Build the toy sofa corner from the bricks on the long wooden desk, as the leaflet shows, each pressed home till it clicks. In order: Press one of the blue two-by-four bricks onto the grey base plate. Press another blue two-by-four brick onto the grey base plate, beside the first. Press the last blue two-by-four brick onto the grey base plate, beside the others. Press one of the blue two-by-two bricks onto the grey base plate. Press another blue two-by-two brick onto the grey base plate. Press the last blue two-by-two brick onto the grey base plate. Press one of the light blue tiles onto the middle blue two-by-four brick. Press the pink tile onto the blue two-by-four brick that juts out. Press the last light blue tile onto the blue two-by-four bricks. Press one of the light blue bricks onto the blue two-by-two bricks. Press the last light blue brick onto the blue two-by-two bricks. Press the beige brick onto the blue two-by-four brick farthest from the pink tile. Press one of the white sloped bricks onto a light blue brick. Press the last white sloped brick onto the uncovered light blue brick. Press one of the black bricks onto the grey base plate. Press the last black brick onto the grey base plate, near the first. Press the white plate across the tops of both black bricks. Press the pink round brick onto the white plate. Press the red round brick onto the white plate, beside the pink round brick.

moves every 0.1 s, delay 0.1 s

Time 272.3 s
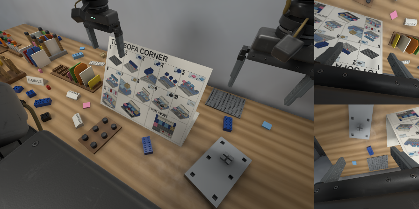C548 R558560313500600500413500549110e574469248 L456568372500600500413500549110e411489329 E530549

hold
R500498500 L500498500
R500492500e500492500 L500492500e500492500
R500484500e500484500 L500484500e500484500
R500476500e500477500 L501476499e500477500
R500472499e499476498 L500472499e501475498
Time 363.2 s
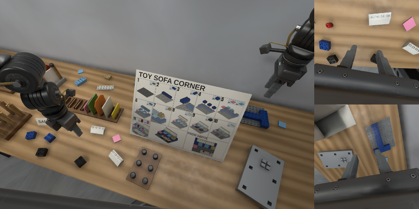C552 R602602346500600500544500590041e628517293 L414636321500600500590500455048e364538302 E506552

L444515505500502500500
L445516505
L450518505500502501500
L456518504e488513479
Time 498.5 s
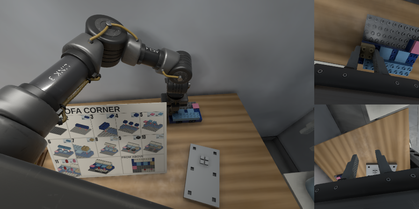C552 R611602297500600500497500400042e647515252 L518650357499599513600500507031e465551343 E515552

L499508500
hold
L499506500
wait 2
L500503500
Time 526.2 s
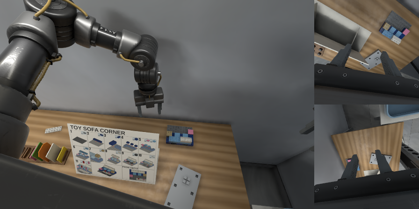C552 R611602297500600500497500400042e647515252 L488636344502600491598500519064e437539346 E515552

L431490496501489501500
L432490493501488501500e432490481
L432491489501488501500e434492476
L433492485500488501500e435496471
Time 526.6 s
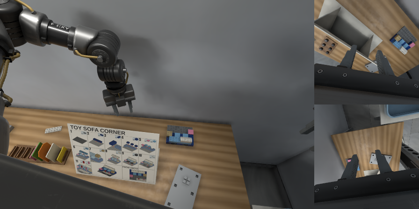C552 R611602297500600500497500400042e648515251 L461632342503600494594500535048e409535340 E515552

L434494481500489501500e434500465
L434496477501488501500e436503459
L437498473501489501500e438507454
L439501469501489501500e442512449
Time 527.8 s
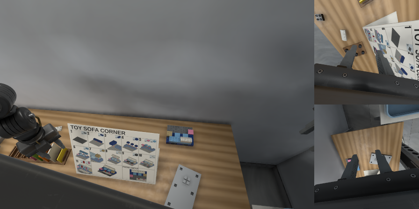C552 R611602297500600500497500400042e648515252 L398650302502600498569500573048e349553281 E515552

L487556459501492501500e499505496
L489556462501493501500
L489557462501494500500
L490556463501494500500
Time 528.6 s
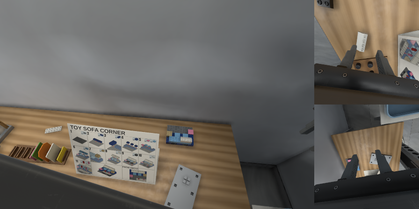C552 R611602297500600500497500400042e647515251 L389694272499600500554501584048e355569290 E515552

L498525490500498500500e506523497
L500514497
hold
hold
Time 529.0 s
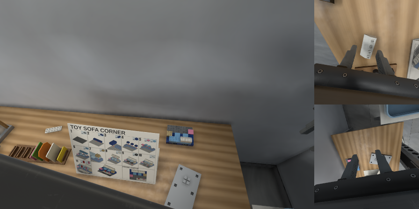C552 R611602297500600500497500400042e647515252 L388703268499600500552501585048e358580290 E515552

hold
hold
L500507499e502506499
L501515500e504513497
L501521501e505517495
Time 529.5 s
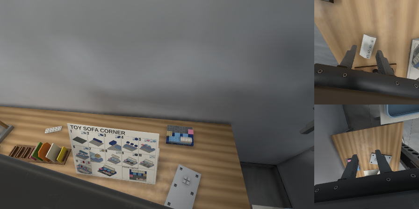C552 R611602297500600500497500400042e647515252 L388704268499600500552501585048e358580289 E515552

L500519501e504516494
L500514500e503511495
L500507499e501506496
hold
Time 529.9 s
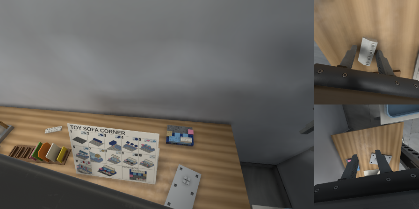C552 R611602297500600500497500400042e647515252 L389711269499600500552501585048e360587287 E515552

hold
hold
L500500501500500500460
L500500500500500500460
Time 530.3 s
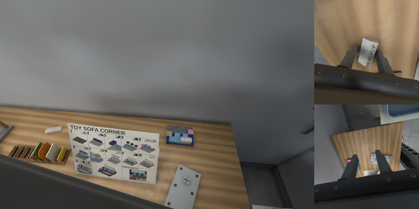C552 R611602297500600500497500400042e647515252 L389712268499600500552501585048e360587287 E515552

L500500500500500500460
L500500500500500500460
hold
hold
hold
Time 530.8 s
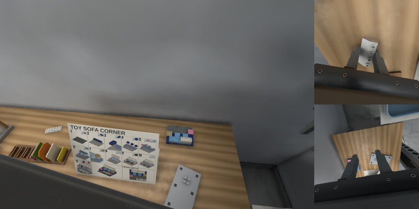C552 R611602297500600500497500400042e647515252 L389712269499600500552501585031e360587287 E515552

hold
L500488500
L500475502
L497458508500503500500
L494447517501506500500
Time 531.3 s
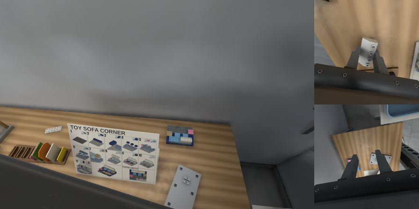C552 R611602297500600500497500400042e647515252 L389706269499600500552501585031e358583286 E515552

L490440524503509501500
L489440530505511501500
L487440535507513502500
L486441537509514503500
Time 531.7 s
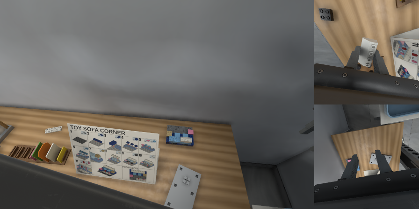C552 R611602297500600500497500400042e647515252 L385682279498600505563497577031e349562279 E515552

L486443538511514503500
L486443539512515503500e494457459
L489443541512516503500e497462460
L494444542512517503500e500470465
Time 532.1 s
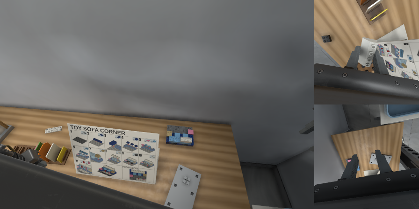C552 R611602297500600500497500400042e647515252 L379659294496598520578490562031e345542265 E515552

L503446544510520503500
L513451545508522503500
L526460545505524502500
L537469543503525502500
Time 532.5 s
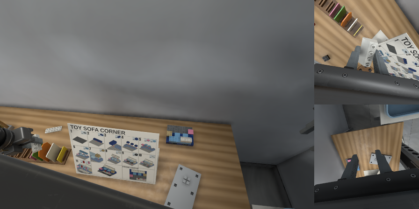C552 R611602297500600500497500400042e647515252 L381638312500594533592487537031e346532255 E515552

L548480540501525501500
L555488537500525501500
L558494533500524501500
L561497530500524501500
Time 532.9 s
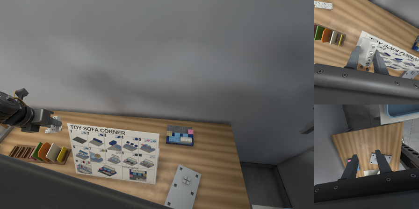C552 R611602297500600500497500400042e647515252 L401630328510594533599488502031e346541269 E515552

L561500529500523500500
L562500529501523500500e531539562
L562500528501523501500e535529561
L562500528501524501500e541516560
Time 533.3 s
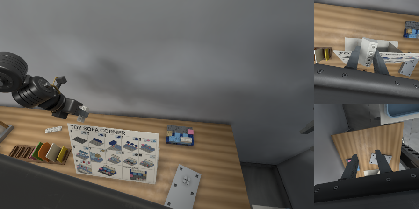C552 R611602297500600500497500400042e647515252 L425630339520594528595489470031e355558293 E515552

L562500528501524501500e544504557
L561500528502523501500e545493552
L561501527502523501500e549494548
L560503525502523502500
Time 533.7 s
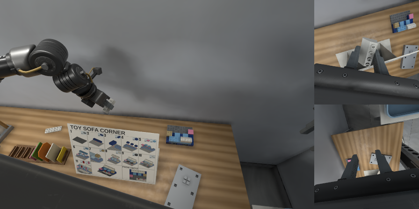C552 R611602297500600500497500400042e647515252 L450630351526594522580492441031e372561317 E515552

L561509521502523502500e555502539
L561514517502523503500e557502535
L559522511501522505500e562507531
L556528505500521507500e565511526
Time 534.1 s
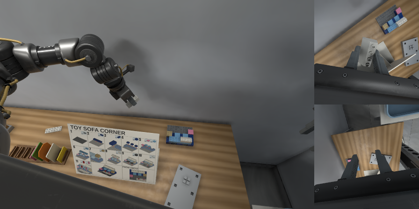C552 R611602297500600500497500400042e647515252 L474634359528595515557496418031e394561334 E515552

L553536497499521509500
L549541492499520511500
L544546486498519512500
L540549483498517512500
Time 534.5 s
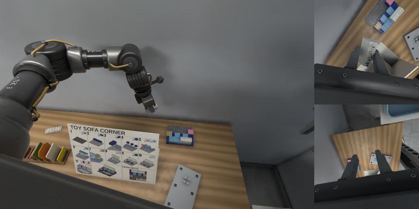C552 R611602297500600500497500400042e647515252 L495649359518598506532500405031e421567343 E515552

L538551480498516512500
L537551480499515510500
L537552479500516507500
L535552481500515505500
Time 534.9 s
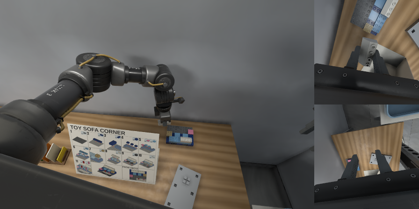C552 R611602297500600500497500400042e647515252 L511670351504600500509500400031e450576341 E515552

L532549483501513503500
L526543487501510501500
L517534491501507499500
L508525496500504499500
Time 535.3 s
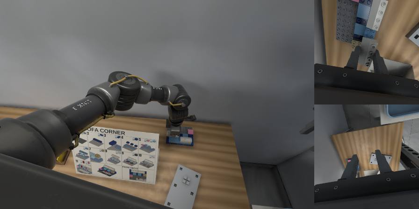C552 R611602297500600500497500400042e647515252 L523689345500600500492500400031e471587332 E515552

L502513499
L500505500
hold
hold
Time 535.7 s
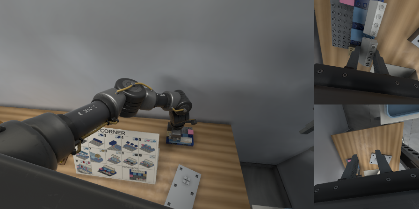C552 R611602297500600500497500400042e647515252 L524694344500600500489500401031e476591328 E515552

hold
L500507500
L501514501
L502514500
L503508500
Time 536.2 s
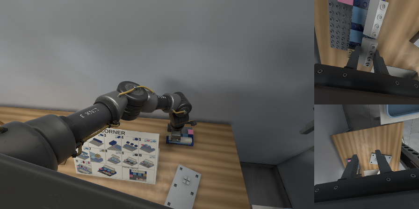C552 R611602297500600500497500400042e647515252 L525697345500600500490500401031e477592326 E515552

L502505499
L500504500
L499503501
L500503500
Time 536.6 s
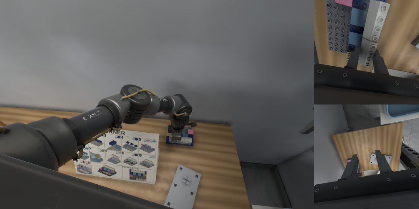C552 R611602297500600500497500400042e647515252 L525699344500600500490500401031e479594324 E515552

L500504500
L500505500
L500507500
L500508500
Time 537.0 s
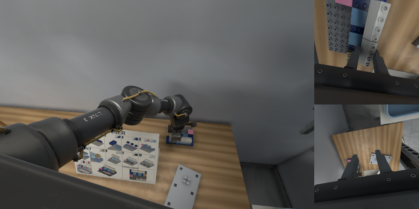C552 R611602297500600500497500400042e647515252 L525700345500600500490500401031e480595324 E515552

L499510500
L499512500
hold
hold
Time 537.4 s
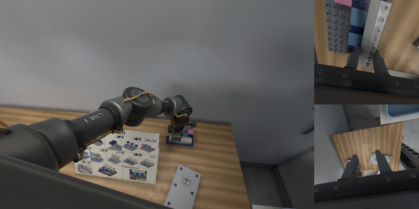C552 R611602297500600500497500400042e648515253 L526701345500600500489500401031e481595323 E515552

hold
hold
L500505500
L500501500500500500511
L500500500
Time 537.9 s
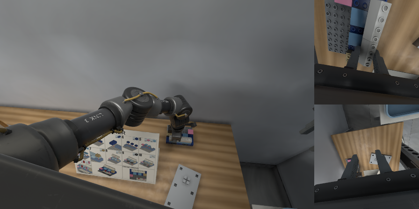C552 R611602297500600500497500400042e648515252 L526701345500600500489500401031e481595323 E515552

hold
L500499499
L499497498
L499488499
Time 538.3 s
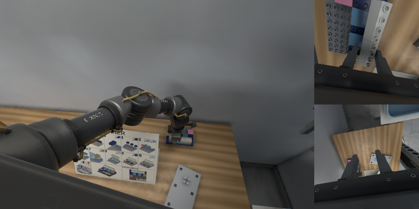C552 R611602297500600500497500400042e647515251 L525701344500600500490500401042e480595323 E515552

L500476500
L500459501
L500445500499500500506e481471524
L499435501
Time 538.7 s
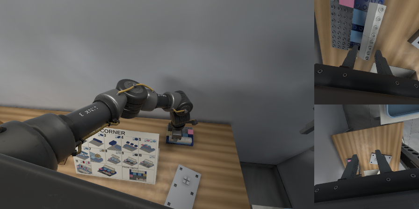C552 R611602297500600500497500400042e647515252 L525692344500600501489501401042e476590329 E515552

L500432500e487458522
L498430500500499500500e491442522
L495431499e493434519
L486431499500498501500e487430516
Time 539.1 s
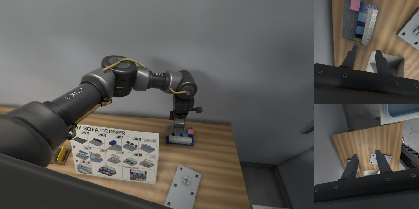C552 R611602297500600500497500400042e647515252 L525665344501600501490501401048e470572338 E515552

L476436496499496501500e479431513
L463445495499494501500e466440511
L451454494499492500500e455448508
L440468493499490500500e445463506
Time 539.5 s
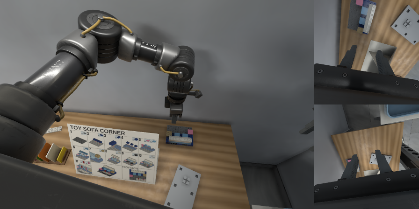C552 R611602297500600500497500400042e647515252 L516640343500600501494501400048e460546344 E515552

L435480493499489500500
L431490493499489501500
L431496493499489501500
L430499492499488501500
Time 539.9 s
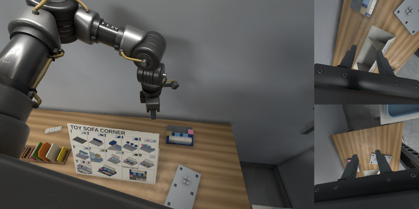C552 R611602297500600500497500400042e647515252 L492630341501600501508501400048e437535345 E515552

L432500492499488500500
L431500491499489500500e432499482
L431501491499489500500
L433503489500489501500
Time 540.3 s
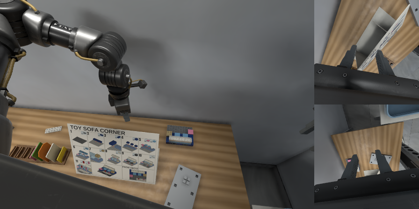C552 R611602297500600500497500400042e647515252 L464630337501600500524500403048e409535340 E515552

L433506487500488501500
L435510483500489501500
L437515479500489500500
L440520474500489500500
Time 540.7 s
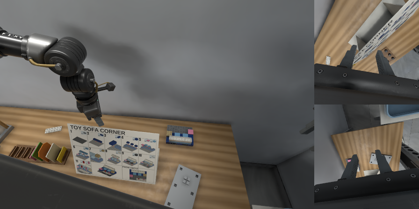C552 R611602297500600500497500400042e647515252 L438632332500600501539500408048e382539327 E515552

L443524470499489500500
L447527466500489501500
L451531463500489501500
L456534461500490500500
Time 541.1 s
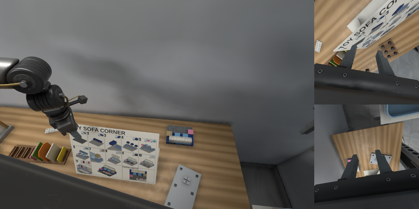C552 R611602297500600500497500400042e648515252 L415641320500600500553500415048e362548306 E515552

L458536460500491500500
L460537459500491500500
L460538458500490500500
L461537459500490500500e486497458
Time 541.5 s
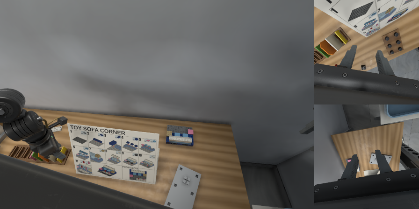C552 R611602297500600500497500400042e647515252 L398655304500600500564500423048e350554283 E515552

L461537458500491500500e491492470
L460537459500491500500e495491484
L460537459501491500500e498495496
L461537459501491500500e500502506
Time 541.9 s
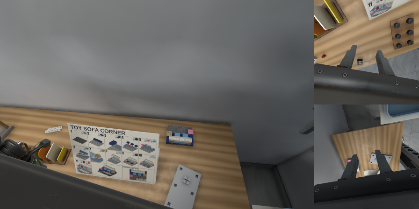C552 R611602297500600500497500400042e647515252 L382671287500600499573500432048e346552271 E515552

L460537459501491500500e502512512
L461538460500491500500
L462539460500491500500
L468538465501492500500e507538508
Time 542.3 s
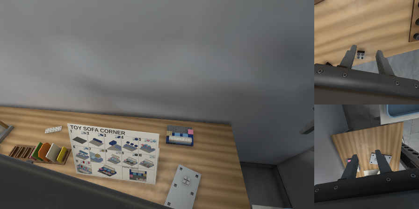C552 R611602297500600500497500400042e647515252 L366686271500600500581500442048e347556274 E515552

L474534471501493500500
L483528480500495500500
L490521489
L496512496
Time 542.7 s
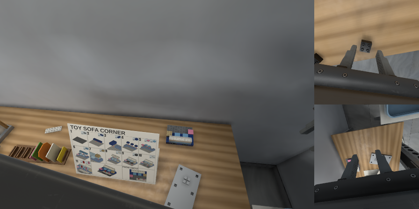C552 R611602297500600500497500400042e648515252 L355700259500600500586500450048e350570277 E515552

hold
hold
hold
hold
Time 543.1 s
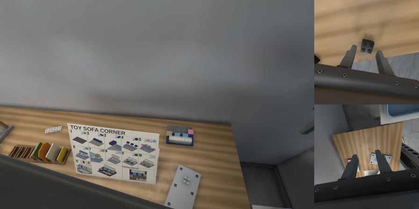C552 R611602297500600500497500400042e647515252 L354703258500600500587500450048e351573277 E515552

L501508499
L501516500
L501519500
L500515500500500500460
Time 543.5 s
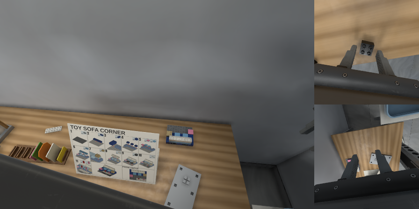C552 R611602297500600500497500400042e647515252 L355707258500600500587500450048e352577277 E515552

L500508500500500500460
L500503500500500500460
hold
L500500500500500500467
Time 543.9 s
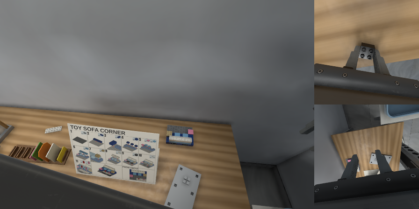C552 R611602297500600500497500400042e647515252 L355710258500600500587500450031e353581277 E515552

hold
L500498500
L500489501
L500476503
L499461513501502501500
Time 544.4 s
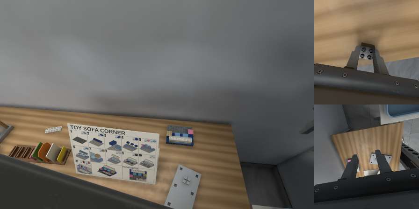C552 R611602297500600500497500400042e648515252 L355707258500600500587500450031e353579277 E515552

L500451526501505501500
L500447539502508501500
L500448546504509502500
L499451550507510503500
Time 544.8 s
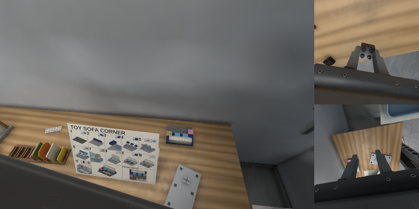C552 R611602297500600500497500400042e647515252 L354688270498600502583503444031e348559275 E515552

L499453553509510504500
L499454555511510504500
L500455554512509503500
L501455555512510503500e500475481
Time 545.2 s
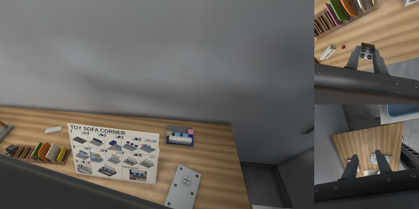C552 R611602297500600500497500400042e647515252 L354669291494599516574515434031e346541268 E515552

L504456556511510502500
L510459557510511501500
L516462556507511500500
L525467556505513500500
